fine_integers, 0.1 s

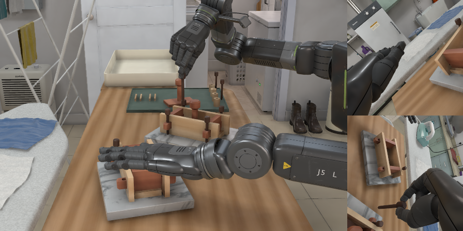R 508 -208 222, 25 -18 -95, 67 74 4, 3, tips 15 34 124, 16 59 125, 6 45 63, -10 42 56, -22 42 51. L 684 179 109, 39 -29 -87, -71 51 -49, 29, tips 55 -104 74, 26 -141 101, 4 -155 100, -17 -145 97, -40 -123 85. Base. Camera 806 837 506, -23 -91 -35, -97 25 0
50844,-20831,22215,10322,26442,-1078,326,1545,3403,12432,1585,5912,12537,634,4545,6257,-1034,4198,5595,-2150,4173,5100,68372,17864,10918,-12859,25282,-6564,2924,5532,-10385,7439,2614,-14070,10052,407,-15548,9988,-1736,-14514,9703,-4016,-12268,8525,0,0,0

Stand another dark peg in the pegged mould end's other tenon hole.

54498,-16162,21719,10448,26380,-963,50,1622,4565,12004,1736,4770,12144,630,4551,6255,-1060,4228,5568,-2109,4128,5153,68106,19577,10879,-12802,25343,-6570,2952,5532,-10383,7441,2642,-14346,9686,402,-15551,9983,-1731,-14513,9707,-3993,-12234,8581,-1,-1,0
